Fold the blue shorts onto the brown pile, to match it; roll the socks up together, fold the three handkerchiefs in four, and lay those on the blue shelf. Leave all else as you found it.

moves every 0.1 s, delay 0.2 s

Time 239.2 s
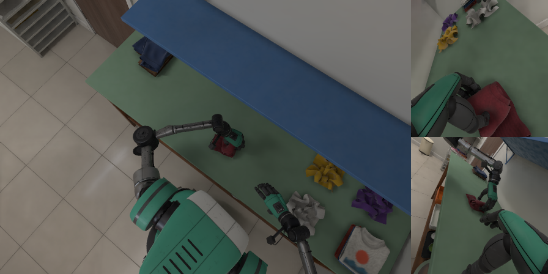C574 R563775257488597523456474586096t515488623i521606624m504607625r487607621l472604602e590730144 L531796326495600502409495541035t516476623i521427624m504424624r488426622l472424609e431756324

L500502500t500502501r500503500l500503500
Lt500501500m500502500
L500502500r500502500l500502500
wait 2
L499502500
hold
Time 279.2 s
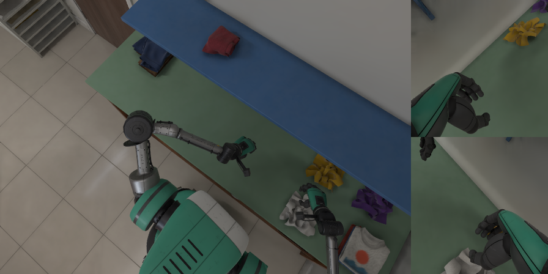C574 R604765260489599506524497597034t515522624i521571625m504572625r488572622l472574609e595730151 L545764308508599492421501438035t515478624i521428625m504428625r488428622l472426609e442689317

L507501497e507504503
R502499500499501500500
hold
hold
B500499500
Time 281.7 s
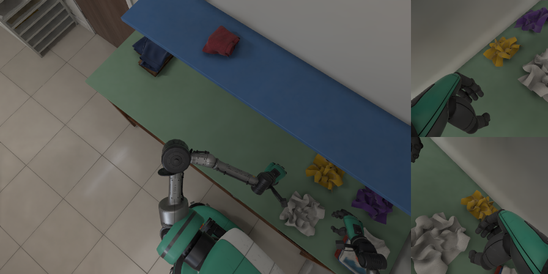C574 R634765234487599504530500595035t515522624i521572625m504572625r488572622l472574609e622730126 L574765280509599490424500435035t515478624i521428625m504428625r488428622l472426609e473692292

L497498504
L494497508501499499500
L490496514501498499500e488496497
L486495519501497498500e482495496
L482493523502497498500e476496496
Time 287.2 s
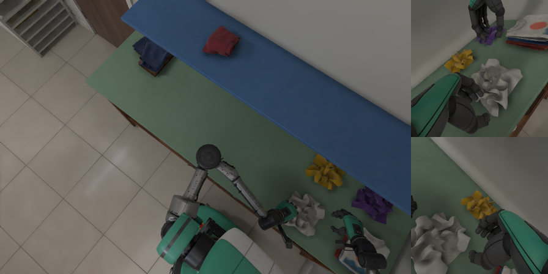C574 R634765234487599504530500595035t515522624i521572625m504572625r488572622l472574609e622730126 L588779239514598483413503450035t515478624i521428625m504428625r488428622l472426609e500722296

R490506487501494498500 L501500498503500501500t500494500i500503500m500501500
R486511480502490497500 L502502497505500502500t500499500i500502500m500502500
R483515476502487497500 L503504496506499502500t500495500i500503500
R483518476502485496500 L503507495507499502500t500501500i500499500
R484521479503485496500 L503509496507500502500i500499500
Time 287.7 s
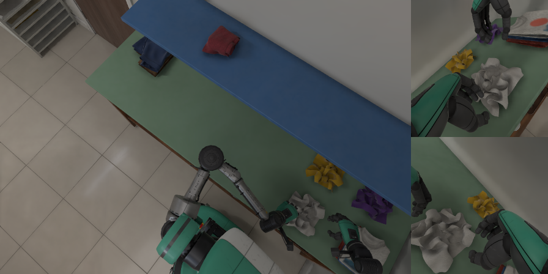C574 R630768228490599504520498598035t515522624i521572625m504572625r488572622l472574609e618729121 L588780239511599488413504450030t515475624i521430625m504429625r488429622l472427609e502722295

R487523483503485497500 L502511497507500502500i500499500
R489524486502486497500 L502512498506500502500
R492526489501491498500 L501514498504500502500
R494528492 L501517498
R495527495500499500500 L501518499e506506497
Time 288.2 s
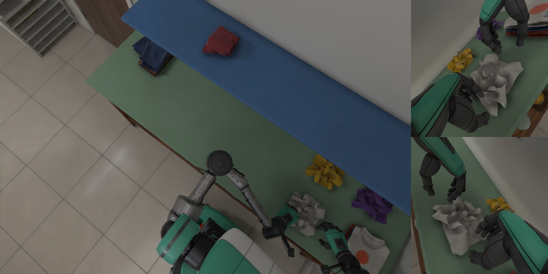C574 R623781218496600507494493600035t515522624i521572625m504572625r488572622l472574609e610727110 L589786237508600500413507450031t515476624i521430625m504430625r488429622l472428609e511722290

R496525496 L500518499
R498520497 L500515500
R499515498 L500511500
hold
R500502500
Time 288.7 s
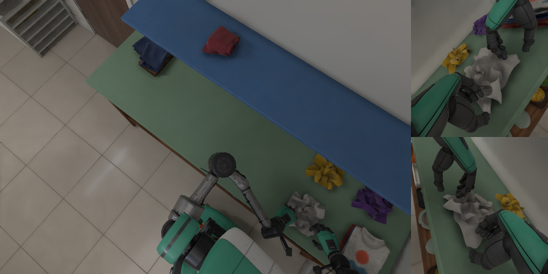C574 R621793217496600506493493600035t515522624i521572625m504572625r488572622l472574609e610727110 L590794237507600500413507450031t515476624i521430625m504430625r488429622l472428609e513725289

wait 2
R499502501 L497501500
R499503501 L494502499
R499504501 L494503499500499500500
R500504501 L497503499
R500505501 L499505499
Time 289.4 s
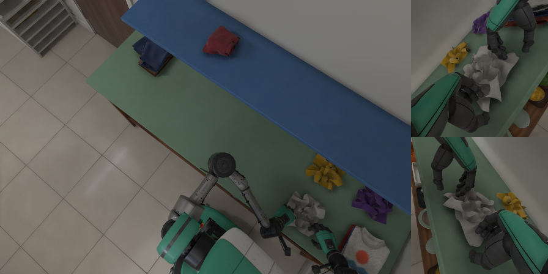C574 R621795217496600506493493600035t515522624i521572625m504572625r488572622l472574609e610727111 L589795237507600501413507450031t515476624i521430625m504430625r488429622l472428609e512726290

R499505501 L499505500
R499504500 L499503500
hold
hold
R500499500 L500500500
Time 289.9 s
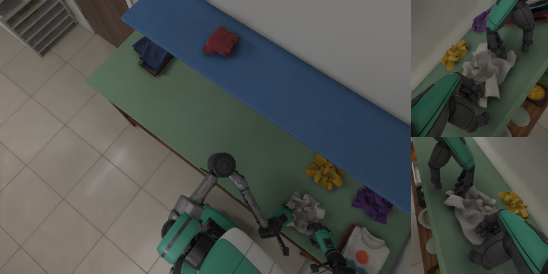C574 R621797217496600506493493600035t515522624i521572625m504572625r488572622l472574609e611728111 L588797237507600501414507450031t515476624i521430625m504430625r488429622l472428609e512727290

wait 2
R500500500
R500501500 L500501500
R500502500 L500502500
R500503500 L500503500
R500503500 L500503500
R499503500 L500503500
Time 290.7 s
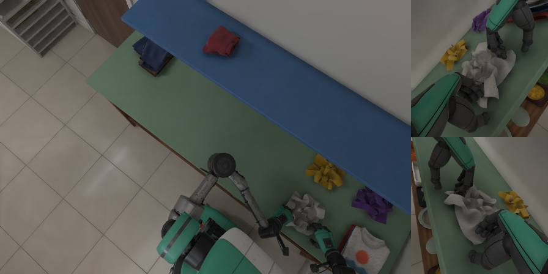C574 R621798217496600506493493600035t515522624i521572625m504572625r488572622l472574609e611728111 L588798237507600501414507450031t515476624i521430625m504430625r488429622l472428609e512727290

R499502500 L500503500
R500503500
L500503500
R500503500t500501500 Lt500501501
hold
hold
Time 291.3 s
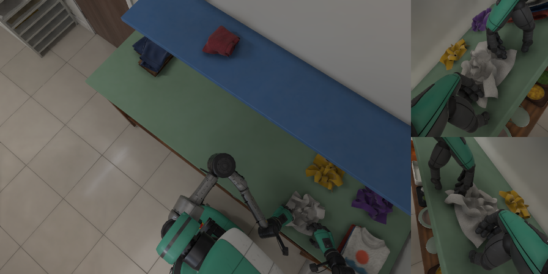C574 R621798217496600506493494600035t515522624i521572625m504572625r488572622l472574609e611728112 L588798237508600501414507450030t515475624i521430625m504430625r488429622l472428609e513728290

Lt500502501
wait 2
Rt501503500i500497500m500497500r500497500l500496500 Lt500498500i500503500m500503500r500504500l500504500
R500502500t500504500i500495500m500495500r500495500l500495500 L500503500t500495500i500505500m500504500r500505500l500505500
Ri500495500r500495500l500495500 Li500505500m500504500r500506500l500505500
Rt500504500i500495500m500495500r500495500l500495500 Lt500495500i500505500m500504500r500506500l501506500
Rt501505500i500495500m500495500r500495500l500495500 L501502501501500499500t501494499i500505500m500504500r500506500l501506500
Ri500495500m500495500r500495500l500495500 Lt501493499i500505500m500504500r500506500l500506500
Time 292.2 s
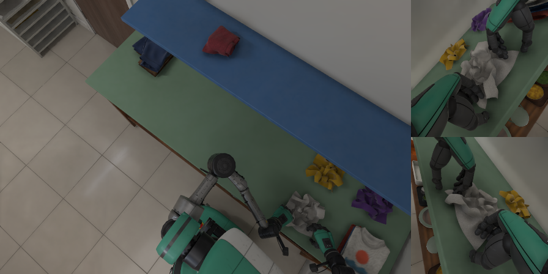C574 R621798217496600506493494600030t514523624i521567625m504567625r488568622l472570609e611728112 L588798236507600500414506450025t514474625i521434625m504434625r488434622l472432609e513728290

Rt501506500i500495500m500495500r500495500l500495500 Li500506500m500504500r500506500l500505500
Rt501507500i500495500m500495500r500495500l500495500 L500502501500500500500t500494500i500506500m500504500r500506500l500506500
Rt500508500i500495500m500495500r500495500l500495500 Li500506500m500504501r500506500l500506500
Rt500509499i500495500m500495500r500495500l501495500 Lt500494500i500507500m500505501r500506500l500506500
R500502502t501511499i500494500m500495500r500495500l501495500 Lt500492499i500507499m500505500r500506500l500506500
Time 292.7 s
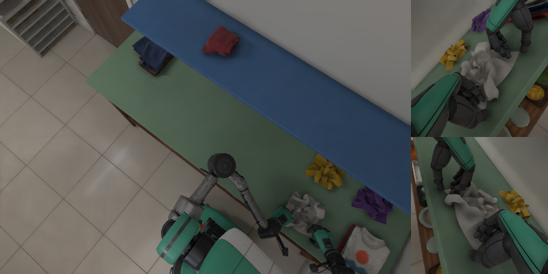C574 R621798217496600506493494600020t515524625i521559626m504559625r488559622l472561609e611728112 L588798236508600501414507450013t515469625i521443626m504440625r488445622l472442610e513728290

Rt501511499i500494500m500495500r500495500l500495500 Lt500491499i500508498m500507499r500506499l500506500
Rt501509499m500495500r500495500l500496500 Lt500491499m500506499
Rt500508499m500497500 Lt500493499m500506499
Rt500508500 L501503501t500492500m500505500
R501502500t500507500i500496499m500496500r500496500l500496500 Lt500491499m500504500
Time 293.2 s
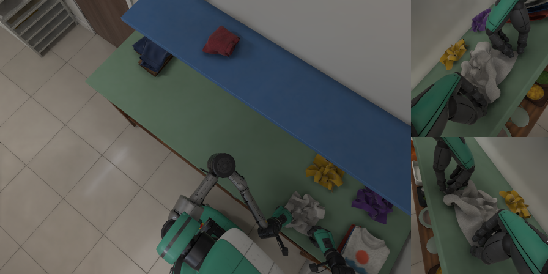C574 R621798217496600506493494600005t515532625i521552626m504552625r487552622l472554609e611728112 L588798236508600500414507450000t515463625i521451625m504448625r488453621l472450610e512728290

Rt500507500m500496500l500496500 Lt500490498
R501503501t500509499 L501503502t501485495i499504499m500502499
Rt500509499 Lt503470487i498512495m501506496
Rt501515495i499494498m500497499 Lt506459476i498521489m501510493
R500503501t502530486i498485493m501493496 Lt507458475i499524488m501511494
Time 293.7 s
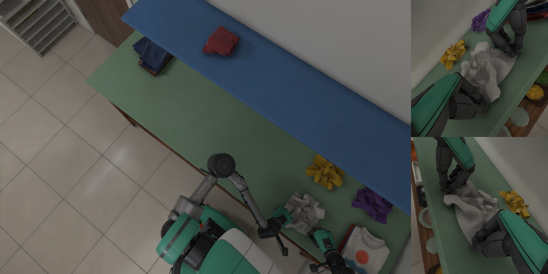C574 R621798217496600506493493600000t515538626i521549625m504547626r487548622l472549609e611728112 L588798236508600501414507450000t514460626i521450625m504453626r488453621l472451610e513728290

R500502501t505546476i497477488m501489494 L501502501t507460476
Rt506545475i496476487m501490493
Rt506541476 L500503500m500510494
R500501500
R500502500i495475487
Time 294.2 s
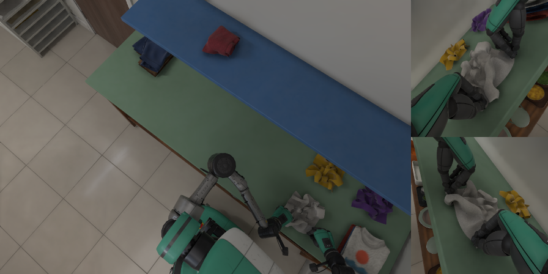C574 R621799217496600506493493600000t514547624i523550626m505545625r487547622l472549609e611728112 L588799237508600501414507450000t514454624i521449626m505454625r488453621l472451610e513728290

hold
R500502501
hold
R500503500
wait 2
R500496499500501501500 L501496503499500500500
R499488498499503503500 L501489505497499500500
R497477498499506504500 L501478509495498499500
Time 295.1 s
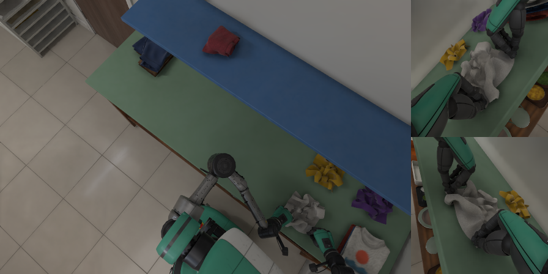C574 R621799217496600507493493600000t514548624i522550626m505546624r487547622l472549609e611728112 L588799237508600501414508450000t514454624i521449626m505454625r488453621l472451610e513728290

R495470498498508505500 L499470510494498498500
R496467500499508505500 L497467512495498498500e480485510
R496469504499507505500t501496501i499500500m499504501r500504500l500503500 L495469512496498499500e480484509
R496470507499506505500l500504500 L492470514496498499500e478485508
R495471509499506505500r500503500 L490471515496498499500t501503501i500501500m499496501r500496500l500496500
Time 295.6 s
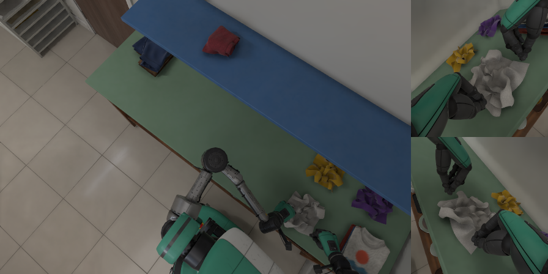C574 R618784217488599506506495600000t515547624i523551626m505546624r487548622l472550609e608726109 L587784242511599492416505446000t514454624i521449626m505454625r488453621l472451610e504723295

R492472511499506504500i499498499 L487471516496498499500t500504501
R490472513499506504500t500501499i499497499 L484472517495498499500t500503500i500501500m499496501
R490473514499506504500t500502499 L482473518496498499500t500500499
R489474515499506505500t500502498i499496498m500502500 L482474519496498499500t500496498i500502499m500500499
R489475515499506504500t500500499i500497499 L482475519496497499500m500501499
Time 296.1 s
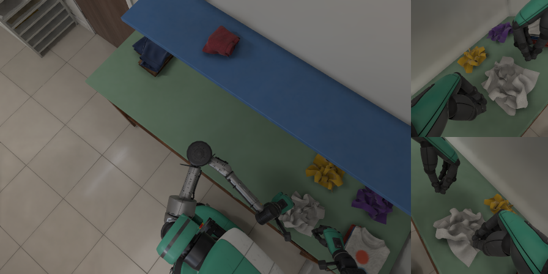C574 R615771222482598506516497599000t515544624i522553626m504548625r487551622l472553609e610726111 L581771249513598486418503443000t514459625i521448626m504450626r488450621l472447610e492719299

R488476516499506504500t500501499 L481476519496497499500
R488477515500506504500t500503499i500497499m499502501 L481477519496498499500t501495499i500503499m500501500e465495502
R487478515500506504500 L482478519496498499500e467495500
R486478515500505503500t500502499 L482479519497498499500
R485479515501504503500 L481480519498499499500t501497498
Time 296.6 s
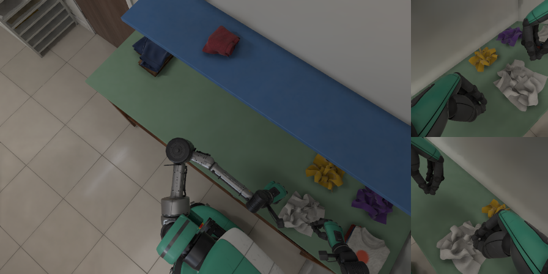C574 R609758230475597508527499596000t515544624i522553626m504548624r487551622l472553609e617728119 L572759259516597479420500440000t514457624i522448626m504449625r488449621l472447610e474717301

R485480516501503503500 L480480520498499498500t501497498i499502499
R484480517501503503500t500502499 L480480520497498498500t501497499
R482480518501504503500 L480480520497498498500t501495499i499503499
R482481518502504503500t500502499 L479481520498499498500i500503499
R481482518502504503500e510497526 L478482521498499498500
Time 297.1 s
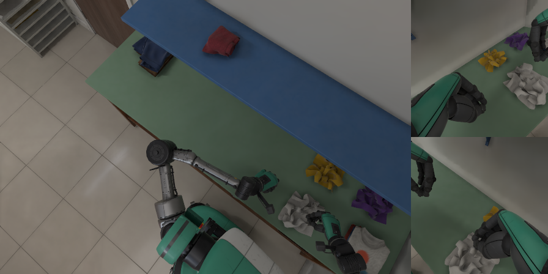C574 R601748238471595510534500594000t515544623i522552626m503549624r487551622l472553609e624729130 L562748269520595475422500437000t514458624i521448626m504450625r488449621l472447610e457717300

R480483519501504503500e509494529 L478482521498498498500t501496498i500503499e470502491
R479483520501504503500t500502499 L478483522497498499500e472501490
R478483520501504503500 L477483522497498499500
R477485520501504503500 L476485522497498498500t501496499
R477485521502503503500i500498499 L476485522498499498500
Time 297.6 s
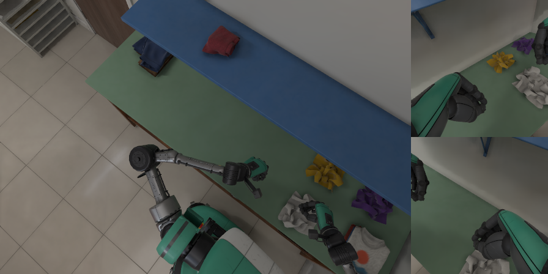C574 R591738249466593515540500591000t515544623i522552626m503549624r487551622l472553609e629727145 L551739279524593472424500435000t514457624i522448626m504450625r488449621l472447610e441718296

R479487520502503502500 L478487521498499498500
R481490517501503502500t500502499 L481490518498499499500
R485492512501503502500 L485492513499499499500
R489494509 L489495509
L494497505
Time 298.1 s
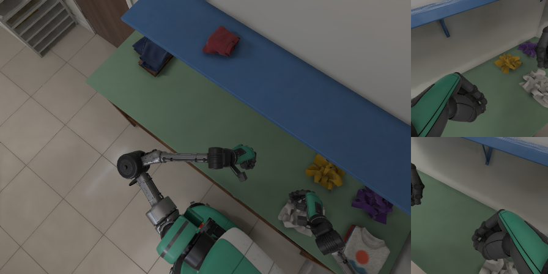C574 R580732259463591519546500589000t514544623i523552626m503549624r487551622l472553609e631724162 L540732290528591469425500434000t514457624i522448626m504450625r488449621l472447610e430722290

R498499501
Rm501500500
hold
hold
R506503494500499499500 L506503493501500500500r500499500
R514506487501497497500t500495501i500504501m500506501r500506501l499505501 L513508486503501500500t501503500i500496500m500495500r499494501l499494500
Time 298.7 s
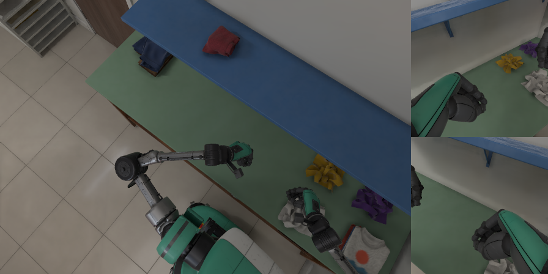C574 R578731260463591520547500588000t515543623i523552626m504549625r487551622l472553609e630723166 L538731292528591469425500433000t514457624i522448626m504450625r488449621l472447610e427723289

R523510479502496495500t499483502i501515502m500512501r500511500l498514501e500506462 L522514477505501500500t500515501i501485501m500488501r500488501l499487501
R529514474502495494500t499475501i500523501m500522501r500522501l500518500 L528517471506502500500t500523500i500479500m499479500r500478501l500478500
R530517473502494494500t500480500m500517500r500517500 L530520468507502500500t500520500i499482500m500485500r501483500
R529519473502493493500i498510499m500513500r500512499l501509499 L529522469507502501500i499490499m501488499r500489499l501490499e531492516
R527520475502493493500i499503499l501507499 L528522471507502500500t501504500r500496499l501496499e534490513
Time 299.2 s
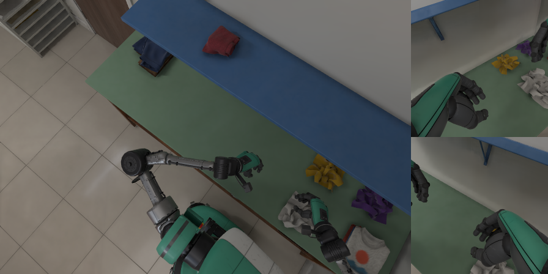C574 R588736251469593520541494591028t514525624i523570627m504566626r487568623l471568610e630726152 L547737282527593475424505435026t514474624i522432626m503434626r487432622l471430610e433721292

R526522476502493493500 L528522471507502500500
R525523478502494493500t501500500i500500499 L528523470507502500500m500499500
R524524478502494493500 L528525471507502500500
R522525480502494493500t501501501i499499500 L527526472508503500500
R521526481502494493500 L527526473508503500500e551496504
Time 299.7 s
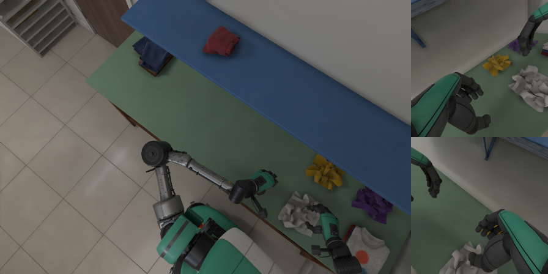C574 R602747239478595520529486595042t515518624i522575626m504575626r487575621l473577609e623728128 L562749267526596486422512439040t515481624i521426625m504426625r487425621l472423609e453717300

R519526483502493493500 L527526473507502500500
R518527483503493494500t500501500 L527526474507502500500
R517529484504493493500 L527527473508502499500
R517530485505493493500 L528528472509502498500
R516532486507492493500e484500485 L529529471509501497500e557507484
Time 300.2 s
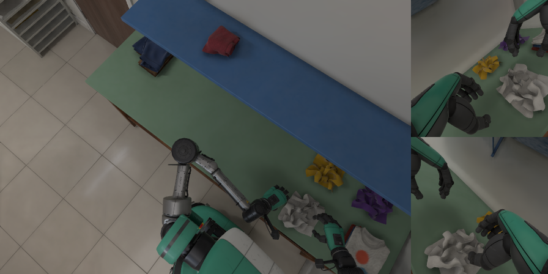C574 R612761230487597523515479597041t515519625i521574626m504575626r487575621l473577609e612726113 L576763254525597498419520444040t515481624i521426625m504426625r487425621l472423609e479717301

R515534486508492494500 L530530472510501496500e556508479
R513537488509492493500 L526532475510501496500e549511478
R510538490508493493500 L519533480509502496500e540514478
R505537494505495495500 L510534488507501497500
R501533498503497497500 L503532496
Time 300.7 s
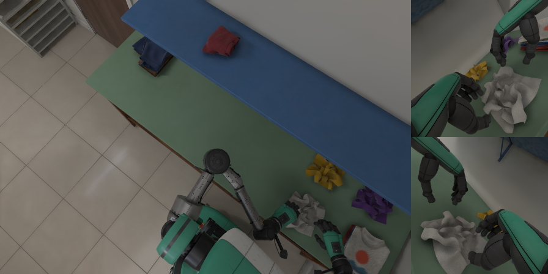C574 R620779224495594534499466594040t515519625i521574626m504575626r487575621l473577609e604726105 L591779240530594514420533451040t515481624i521426625m504426625r487425621l472423609e507721292

R499526500 L500526500
R499519500 L499519500
R500510499 L499510500
hold
hold
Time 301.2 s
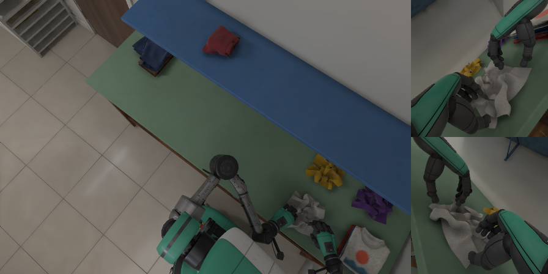C574 R621793223497593538494462592040t515519625i521574626m504575626r487575621l473577609e606729107 L592793239532593518420537453040t515481624i521426625m504426625r487425621l472423609e515730288

hold
R499501500 L500501500e502497498
R499503500500499500500 L500503500501501500500
R500504500 L499504500
R500503500 L499504500
R500503500 L499504500
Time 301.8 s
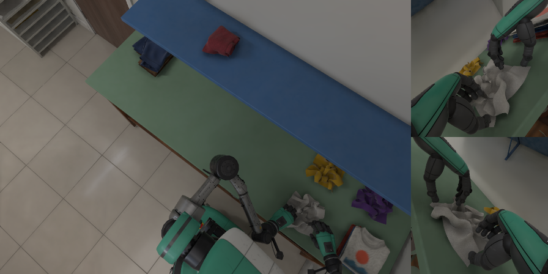C574 R621794223497593538494462592040t515519625i521574626m504575626r487575621l473577609e606729107 L592793239533593518420537453040t515481624i521426625m504426625r487425621l472423609e515729288

R500503500 L499504500
R500502500
hold
hold
R500500500 L500500500
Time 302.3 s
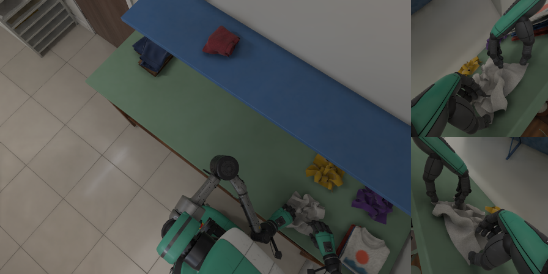C574 R621795223497593538493462592040t515519625i521574626m504575626r487575621l473577609e607730107 L592795239532593519420537454040t515481624i521426625m504426625r487425621l472423609e515730288

R500501501 L500501500
R500502501 L500502500
L501502501
R500502500 L501502501
R500502501 L501502500
L500502500
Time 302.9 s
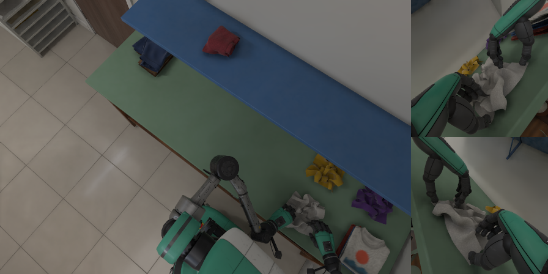C574 R621796223497593538493462592040t515520625i521574626m504575626r487575621l473577609e607730108 L592796239533593519420538454040t515481624i521426625m504426625r487425621l472423609e515731288

hold
hold
L500502502
R500502499t499499500 L498502503
R501502498500500500500 L496502505
R502502497 L494502506t499501501
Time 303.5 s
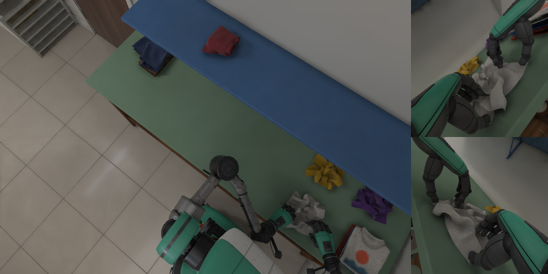C574 R621796223497593537493463592039t515520624i521574626m504575626r487575621l473577609e607730108 L592796239533593518420537454039t516480624i521426625m504426625r487425621l472423609e515731288

R503502497 L493503507
R503502496t498496501 L492503507t496503501
R503502496t498494501 L492503507
R503502496 L493503507t494507500
R503503497t497491501 L494503506t493508500
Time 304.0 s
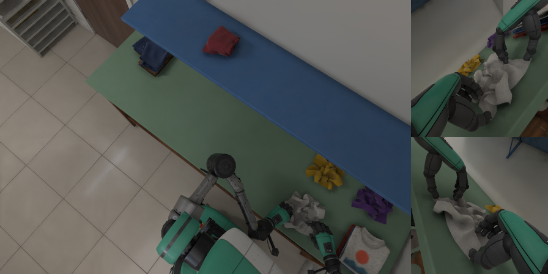C574 R622797221497593537493463592035t516524624i521574626m504575626r487575621l473577609e606730107 L589797242533593518420538454035t519476624i521426625m504426625r487425621l472423609e512731290

Rt497490501 L495503505t492509500
R502503498t496488501 L496503504t492510501
hold
Rt495486501 Lt493511501
Rt495485501 Lt492511500
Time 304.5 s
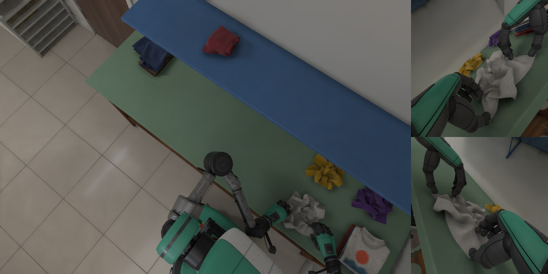C574 R623797221497593538493462592035t517525624i521574626m504575626r487575621l473577609e606730106 L587797244533593518420538454036t517477624i521426625m504426625r487425621l472423609e510730292

Rt495484501 Lt492512500
Rt495483500 Lt492512500
Rt494482500 L497504503t493512500
Rt494481500 L495504505t493513500
L492504507
Rt495481501 L490504508t493513500
L489505509
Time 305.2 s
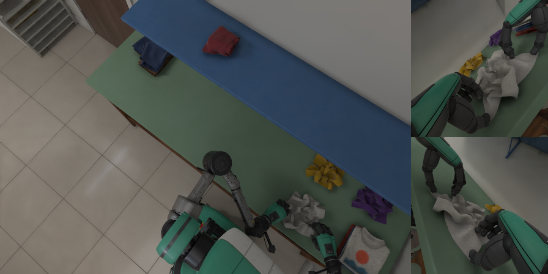C574 R623797221497593538493462592038t515522623i521574626m504575626r487575621l473577609e606730106 L586796244533593518420538454038t515479624i521426625m504426625r487425621l472423609e509730292

L490505509
Rt495481500 L490505510t493513501
L489505510
R501503498t495480500 L489505510t492513501
L489506509t491514500
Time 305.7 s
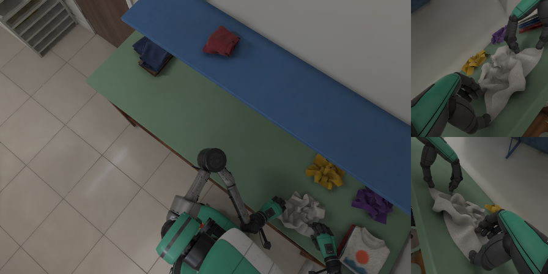C574 R623796221497593538493462592039t515521624i521574626m504575626r487575621l473577609e606730106 L581796249533593518420538454039t516480624i521426625m504426625r487425621l472423609e502730296

R501504499 L489506509
L489506510
R501504499 L490505510t490515500
L491505509t489515499
L493506507
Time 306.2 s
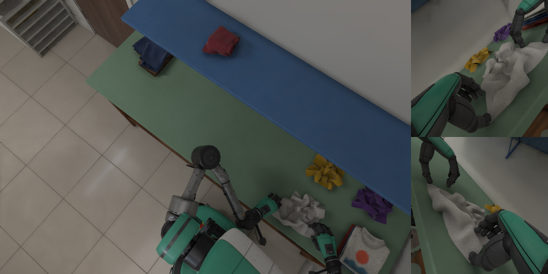C574 R623796220497593538493462592041t514519624i521574626m504575626r487575621l473577609e605730106 L577796252533593518420538454038t517479625i521426625m504426625r487425621l472423609e498729298

R501504498t497482500 L494506505t489515499
hold
Lt489515500
R501504499 L498505502
Rt498483501 Lt489515500
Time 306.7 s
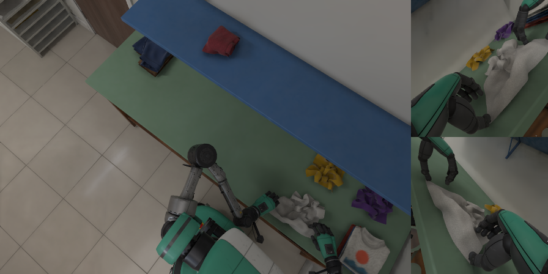C574 R623796220497593538493462592041t514519624i521574626m504575626r487575621l473577609e605730106 L575796254533593518420538454040t515481624i521426625m504426625r487425621l472423609e494729299

R501504499499499500500
R501504499498499500500 L499506502500503502500
R500505500497499500500t497484500 L500506501500505504500
R500505500495498499500 L500505501500508506500
R500504501493498499500t497484499 L501505501499510507500
R500504501493498499500 L501505501499511508500t491514499
R499504501493498499500 L501505500498511508500t492513499
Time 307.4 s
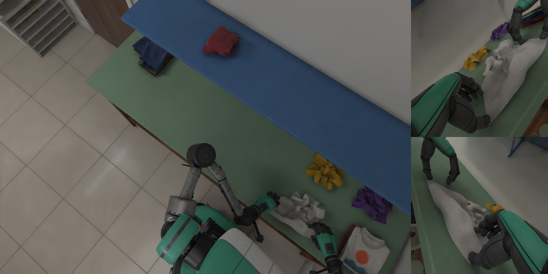C574 R623796220497594534492466594041t515519625i521574626m504575626r487575621l473577609e607729107 L575796253530594516416534458040t514481625i521426625m504426625r487425621l472423609e493727299

R499504501493497499500 L501504500498512507500t493513499
R499503501492497499500t499489500 L502504499498512507500t495512499
R500503501492498499500 L502504499499512507500t496510499
R500504501493498499500t500497500i500497500m500499500r500498500l500497500 L502504499499511507500t497508499
R500503501493498499500t502513499i500493499m500496499r500493500l500493500 L501503498498511507500t499505500
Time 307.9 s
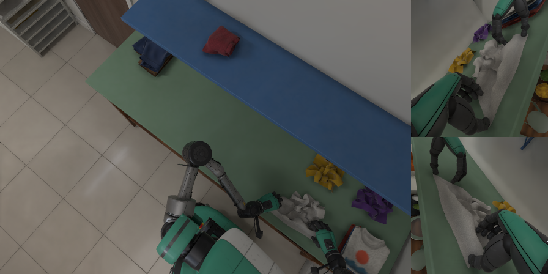C574 R622797221498598521487479597046t514514625i521574626m504575626r487575621l473577609e610729111 L576797252520598508406521475044t511485624i521426625m504426625r487425621l472423609e489721300

R499503502493498499500t502525496i500488497m500494498 L501503498498511507500t500503500
R499502502494498499500t503530494i500487497m500492498r500495500l500495500 L502502498498511506500t501502501
R499502502495498499500t500496501i500507501m500503501r500506500l500506500 L502502499498509505500t502500501
R499501501496499499500 L501502499499506504500t503498501
R499501501497499500500 L500502499499504503500t503496500
